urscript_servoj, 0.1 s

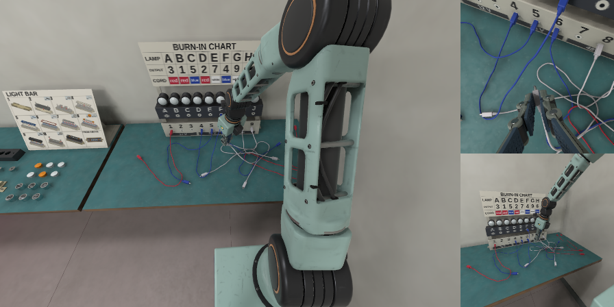R joints 4 31 16 111 -6 23 -22, 556 111 132, 27 14 -95, 59 -81 5, 11. Torso joints 357. Camera -3 130 708, 64 -4 -77, -6 -100 0
servoj([0.0643, 0.5352, 0.2752, 1.9310, -0.1075, 0.4045, -0.3885])
rq_move(235)
set_torso([0.357])

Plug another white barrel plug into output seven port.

servoj([-0.0849, 0.5337, 0.1003, 1.9394, -0.1016, 0.2992, -0.1381])
rq_move(245)
